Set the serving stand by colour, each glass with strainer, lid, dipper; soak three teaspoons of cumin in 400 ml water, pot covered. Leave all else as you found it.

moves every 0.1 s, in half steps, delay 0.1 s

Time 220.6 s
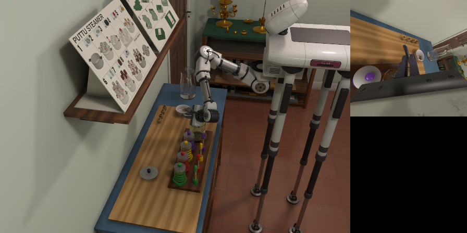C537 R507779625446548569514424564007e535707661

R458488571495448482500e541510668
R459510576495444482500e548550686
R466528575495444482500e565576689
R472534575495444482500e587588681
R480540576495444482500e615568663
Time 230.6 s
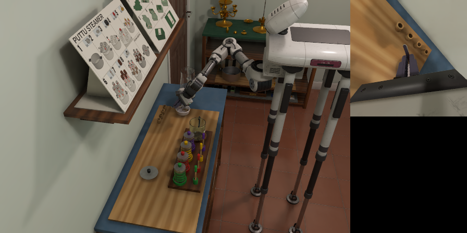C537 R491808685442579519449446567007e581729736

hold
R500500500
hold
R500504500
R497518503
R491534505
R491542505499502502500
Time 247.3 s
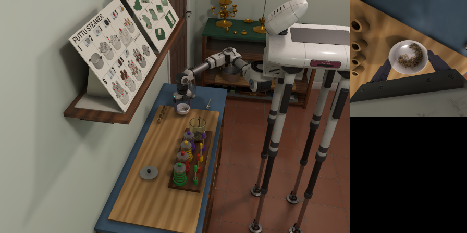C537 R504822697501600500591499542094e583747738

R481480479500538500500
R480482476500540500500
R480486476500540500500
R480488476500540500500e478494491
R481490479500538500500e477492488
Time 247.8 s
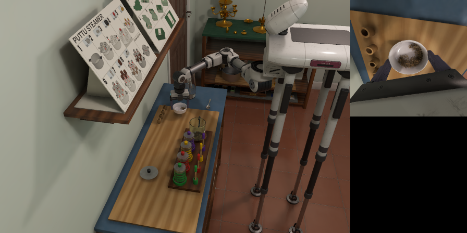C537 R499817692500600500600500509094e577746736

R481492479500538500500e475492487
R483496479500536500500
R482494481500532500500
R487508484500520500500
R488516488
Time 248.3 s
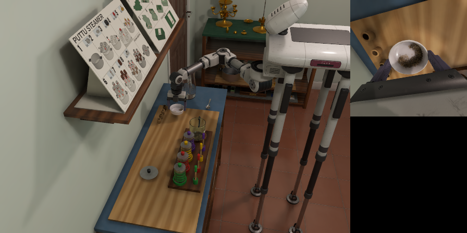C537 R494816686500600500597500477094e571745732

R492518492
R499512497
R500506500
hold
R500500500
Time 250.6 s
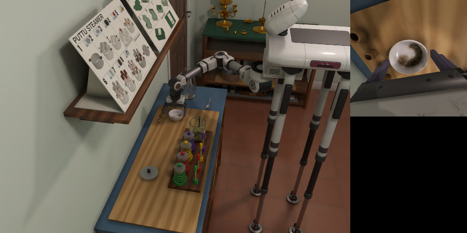C537 R493825685501600501597499477110e568750731

R500490500
R500472500
R500446500
R501424503e506462502
R501410503e506450501
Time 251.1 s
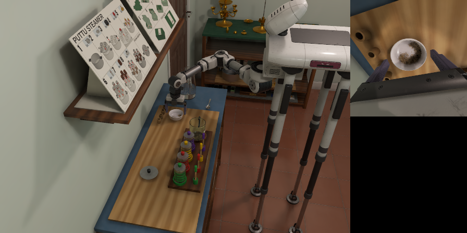C537 R493820685501600501597499477110e569747731

R502406501e508452501
R500406500e505452498
R500406500e502450494
R500420500
R500436500
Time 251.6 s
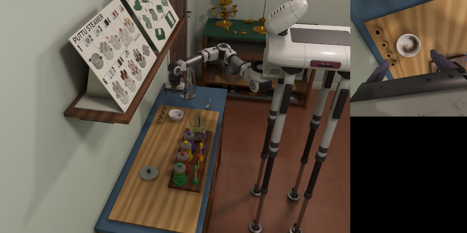C537 R493796685501600500597500477110e570735731

R499462502
R500484500
hold
hold
hold
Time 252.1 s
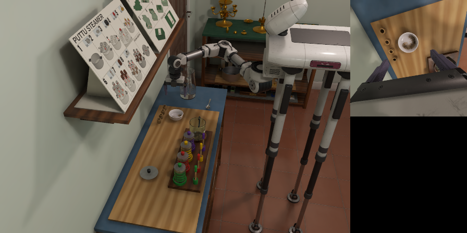C537 R493787685501600500597499476110e571731730

R500500500 B499499500
B495495500
B488488500
B481481500
B475475500
B470470500
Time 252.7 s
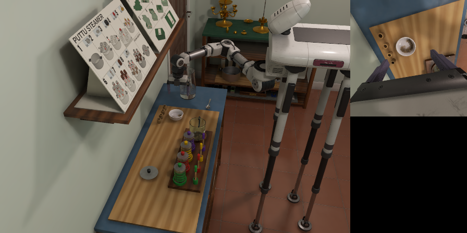C537 R499787689501600500597499476110e575731733

B465465500
B461461499
B458459499
B457457500
R500500500 B457456500
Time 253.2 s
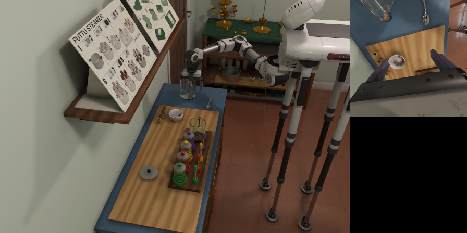C537 R522787704501600500597499476110e597731747

B457456500
B458458499
B460460500
B463463500
B467467500
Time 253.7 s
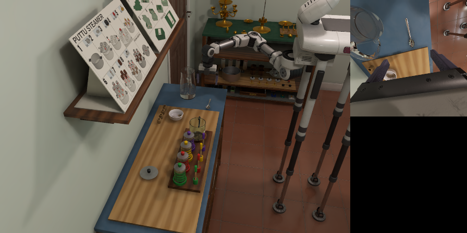C537 R547787721501600500597499476110e623731764

B473473499
B479479500
B485484500
B490490500
hold
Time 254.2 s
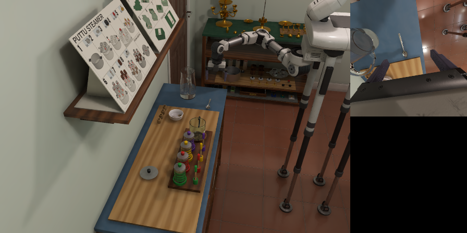C537 R561787730501600500597499476110e638731775

hold
hold
hold
hold
hold
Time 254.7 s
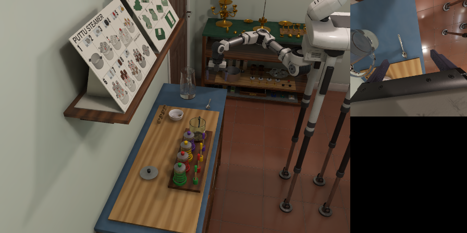C537 R562787731501600500597499476110e640731775

hold
R488490508491516511500
R475482518481532524500
R458482528467552540500
R446488535459566550500e581556544
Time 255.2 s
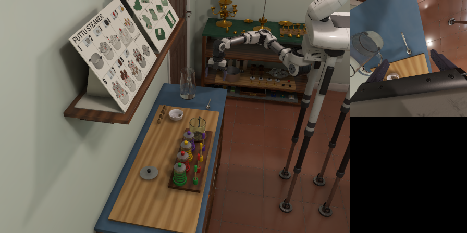C537 R559785733489599493592507462110e643733778

R440492544454574556500e593568542
R441490542455572555500e580586532
R456486522467546540500e534634508
R474490510483524523500e492686477
R491504516492514509500e476676459
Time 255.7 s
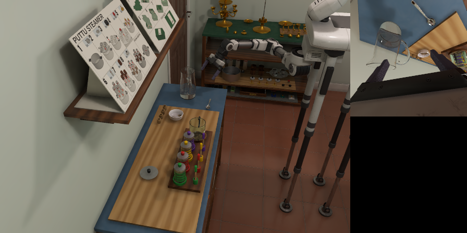C537 R546782741443580480554518418110e661753786

R497510518493514506500e487616464
R496506514495512507500e499554482
R493498506497510507500e498538484
R491498505495508507500e491550476
R491500507495508507500e486564466
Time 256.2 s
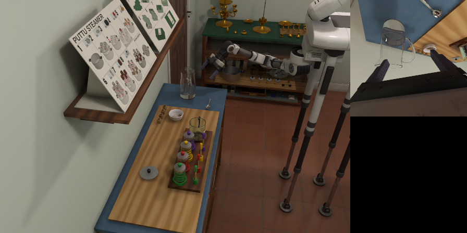C537 R544783744436574482544516411110e657783777

R492502508495510507500e488560467
R494500508494510508500e490550467
R492498508494510508500e491544470
R492500508495510507500e492542468
R493500506495510507500e490540467
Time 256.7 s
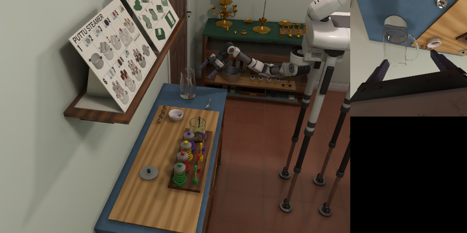C537 R542783746430569484535514407110e655796769

R492500508494510508500e492538468
R492500508492510508500e491536470
R491500511492512509500e489542460
R480500522485526520500e479574417
R469500532476540531500e469602365
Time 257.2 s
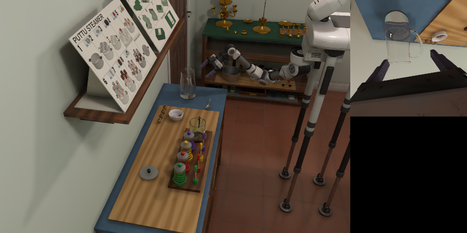C537 R540782748423563486526511404110e653804762

R469512537475540528500e472588364
R476522535487526516500e484548417
R484520526e493518465
R493514512
R497510503
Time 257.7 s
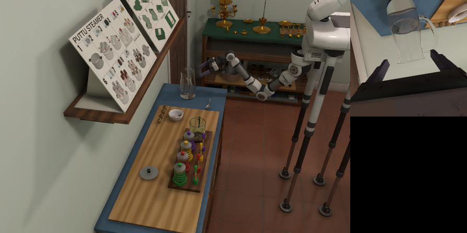C537 R534786755413548497503500400110e648821738

hold
hold
hold
R488514497
R476530496
R462548497
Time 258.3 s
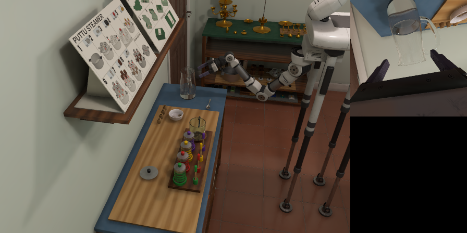C537 R531789755413548497503500400110e648821737

R453552497
R447546497
R445532496
R444516498
R449506498
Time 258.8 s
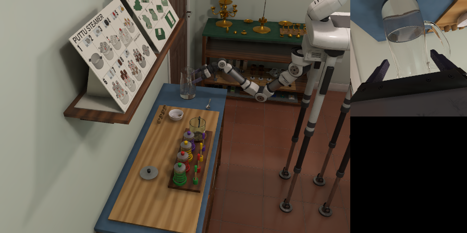C537 R520799754413549497503500400110e645821736

R460502498
R472502499
R485500500
hold
hold
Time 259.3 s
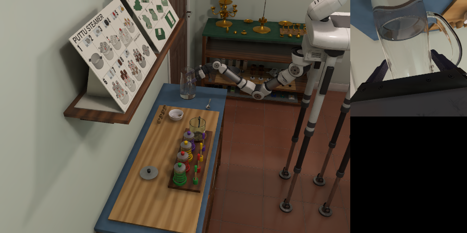C537 R512799754413548498503501400110e639817737

hold
R500502500498500499460
R500502500498500499460
R500500500500500500460
hold
R501500503500500500460
R501500503500500500490
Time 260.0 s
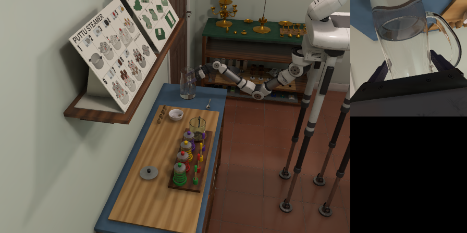C537 R512799753413549497503500400104e639817737

R501488503500500500490e493498495
R501470503500500500490e483492493
R503446497e477488492
R508422486e472486488
R519420465498496504500e477492482
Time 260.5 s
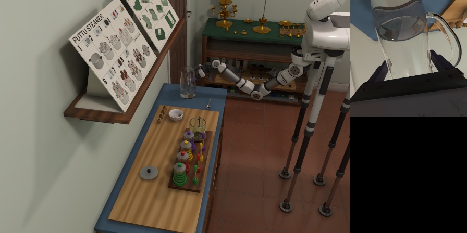C537 R512797754414550497503500400104e637816735

R526442444495492502500e488502482
R534466421492488499500e497514471
R542484403490486498500e506524457
R547488390490484498500
R550490384488484497500
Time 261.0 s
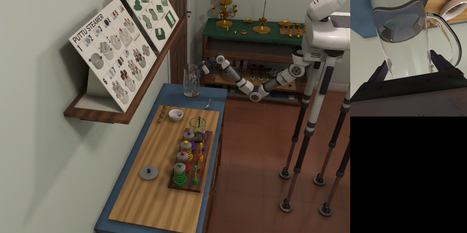C537 R518786738415552489510495401104e634817729

R550490384488484497500e510526441
R549490386488484497500e505526422
R549492386490484498500e505524413
R549492386488484497500e507522414
R552492385488484497500e509518413
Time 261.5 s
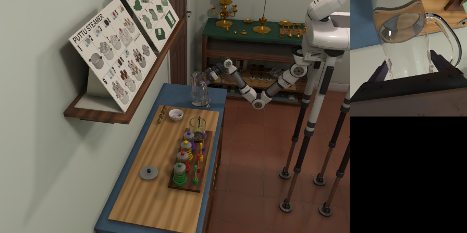C537 R530786710420554473523486404104e635823713

R551490387488484497500e512514412
R549490386488484497500e515510410
R549490386488484497500e517506409
R550490384487484494500e519502410
R549490386487482494500e525500413
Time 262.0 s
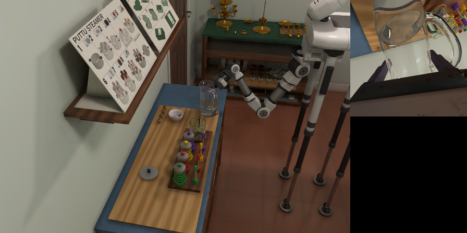C537 R544785678428554456536476410104e640826686

R547490385487482494500e526496415
R543490386485482494500e528494419
R537488383485482494500e528490420
R531488383487484494500e529488423
R526490383489486495500e530484426
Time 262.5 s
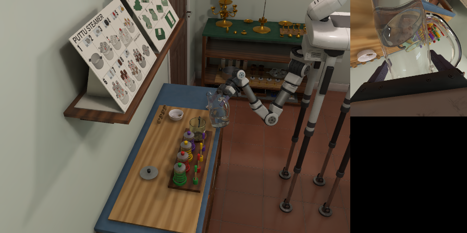C537 R553785652438552442547466419104e645824670

R520490382487486494500e529480428
R516490383487486494500e526476435
R511490383487484494500e522474440
R509488384486484492500e517466435
R503488386484482491500e519452421
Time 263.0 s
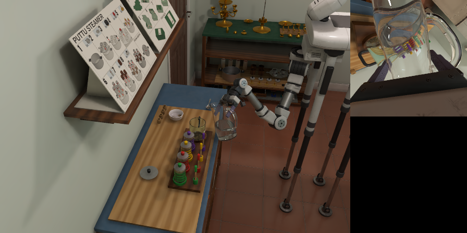C537 R558785621447550431555458428104e652819653

R496488407481484488500e515442419
R490488443477492482500e506440431
R482488486474498474500e493442445
R477488512474500474500e480442455
R473488523474500474500e473440462
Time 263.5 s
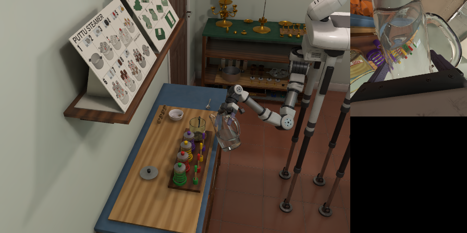C537 R556784602460545420555442440104e655807636

R471490527474502474500e469438467
R474492526473502471500e467436471
R476494525474500474500e467436475
R481494520478500480500e471444481
R487492514485500485500e480456485
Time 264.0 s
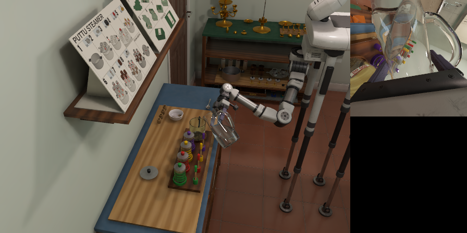C537 R548784608470535411539420455104e646789628

R495492507e489472491
Re494482493
R502492501493500495500
hold
hold
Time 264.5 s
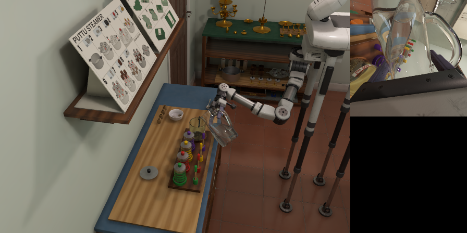C537 R547784609471534411536417457104e645786627

R495492496487498479500e482462492
R491492490483494464500e464426487
R491488492480494465500e464422489
R496490500482498477500e476448494
R498490506483500484500e484462497
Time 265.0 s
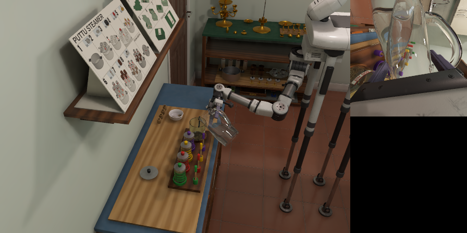C537 R545784608479532408523410463104e639776625

R498492504487500486500e486466498
R498490504488500488500e488468497
R501490503490500489500e490472498
R501488503489500491500e490470498
R499486502489500491500e490464498
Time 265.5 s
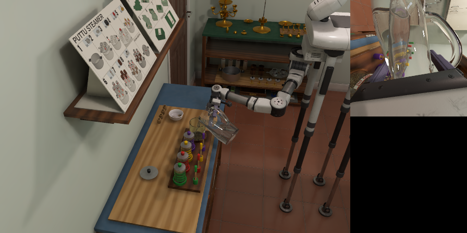C537 R544783608482527406515406470104e637770625

R499488502491500492500e489468500
R499488502491500492500e488474502
R501492503491500492500e491474501
R501490503491500492500e491472501
R501488503492500492500e491470501
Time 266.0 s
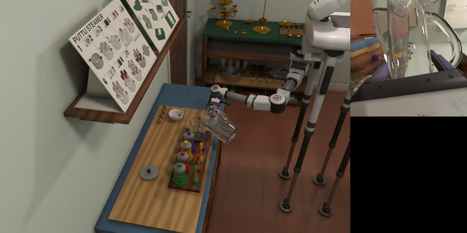C537 R543782609483524404511404474104e635762624

R501490503492500492500e490474502
R501490503489500491500e490470502
R501490503489500491500e493470501
R501490503489500491500e489474504
R499488502491500492500e492472503
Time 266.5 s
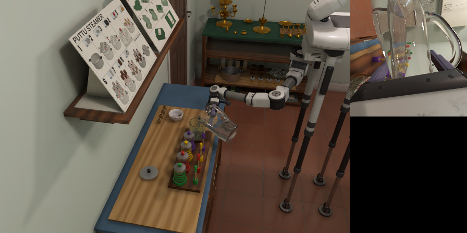C537 R543782609483521404508403477104e633758625

R499488502491500492500e489472506
R501490503491500492500e489472506
R502492501491500492500e491480505
Re497490501
hold
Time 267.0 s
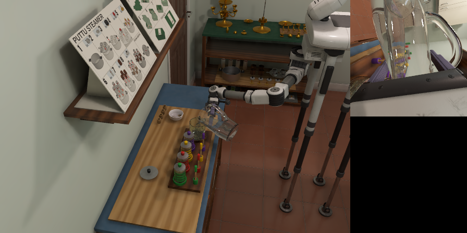C537 R543781610484519403504402481104e631753626

hold
hold
hold
R502492501
R504490502
